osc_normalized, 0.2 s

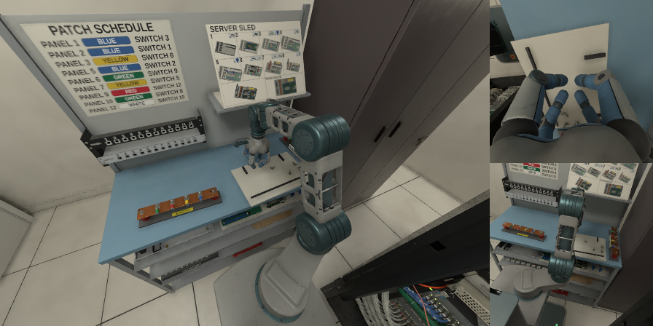R 526 -118 118, -1 0 -100, 65 -76 -1, 25, tips 0 -22 158, 22 0 158, 0 22 157, -22 0 158. Base. Camera 16 134 675, 67 -25 -70, -35 -94 0

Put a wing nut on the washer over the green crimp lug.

[0.076, -0.373, -0.005, 0.003, -0.008, -0.045, 0.69, 0.000, 0.000, 0.000, 0.000, 0.000, 0.000, 0.000, 0.000, 0.000, 0.000, 0.000, 0.000, 0.000, 0.000, 0.000]
